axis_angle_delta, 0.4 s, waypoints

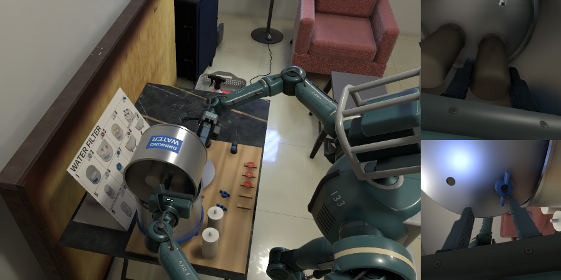R 502 -115 1028, 0 100 1, 25 1 -97, 50. L 531 -1 1010, 0 -99 -12, -100 -1 1, 46. Base. Camera 333 682 1836, 12 -72 -69, -98 -20 3

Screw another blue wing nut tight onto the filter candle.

right position: 0.4 0.0 2.9; rotation: -0.03 -1.00 -0.03 1.4
left position: 0.0 0.0 0.0; rotation: -0.98 -0.10 0.15 0.1; gripper: 3.6
base: 0.0 0.0 0.0
